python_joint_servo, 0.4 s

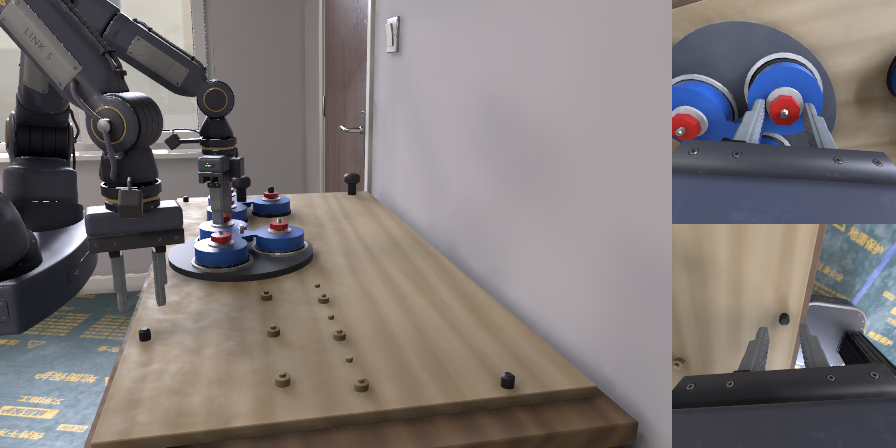R joints -15 14 -45 121 -13 41 58, 329 -364 74, 0 0 -100, -97 -22 0, 35. L joints -67 57 -58 100 33 55 163, 430 18 82, 0 0 -100, 29 96 0, 44. Torso joints 518. Base. Camera 448 -1061 358, 18 95 -27, 98 -19 0
right.servo_j([-0.267, 0.238, -0.788, 2.105, -0.218, 0.711, 1.009])
right.gripper.move(0.035)
left.servo_j([-1.172, 0.992, -1.012, 1.743, 0.579, 0.966, 2.842])
left.gripper.move(0.044)
torso.move(0.518)
base.move(0.000, 0.000, 0.000)

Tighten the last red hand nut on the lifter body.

left.servo_j([-1.171, 0.993, -1.013, 1.740, 0.578, 0.969, 2.844])
left.gripper.move(0.000)
